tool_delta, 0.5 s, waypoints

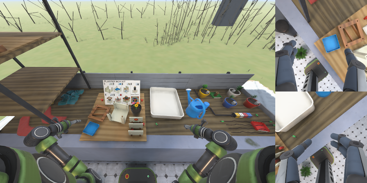R 390 672 258, 18 91 37, 83 6 -55, 50, tips 0 -34 145, 12 33 146, -12 33 146. L -499 673 278, -26 91 31, 67 -6 74, 126, tips 0 74 145, 12 -73 147, -12 -73 147. Base. Head 0 46. Camera 928, 0 72 70, 100 0 0

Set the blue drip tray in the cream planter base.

R500500500500500500501t500500500i500500500m500500500 L451587672524495458500t500500500i500500500m500500500 B500500500
